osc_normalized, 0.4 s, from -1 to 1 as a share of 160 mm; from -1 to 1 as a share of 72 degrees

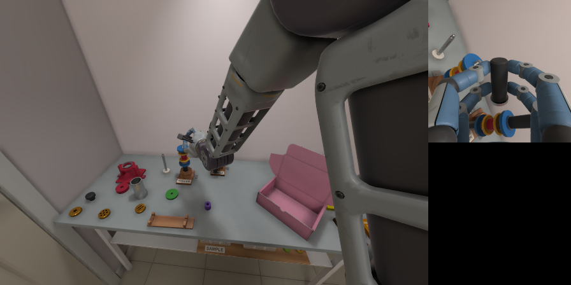R 852 349 1038, 81 51 -30, 52 -36 78, 18, tips 19 -17 146, 18 17 147, -18 16 146, -18 -18 146. Base. Camera 317 198 1360, 85 8 -52, 9 -100 0

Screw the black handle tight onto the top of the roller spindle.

[0.088, 0.144, 0.097, 0.334, 0.086, -0.053, 0.94, 0.000, 0.000, 0.000, 0.000, 0.000, 0.000, 0.000, 0.000, 0.000, 0.000, 0.000, 0.000, 0.000, 0.000, 0.000]
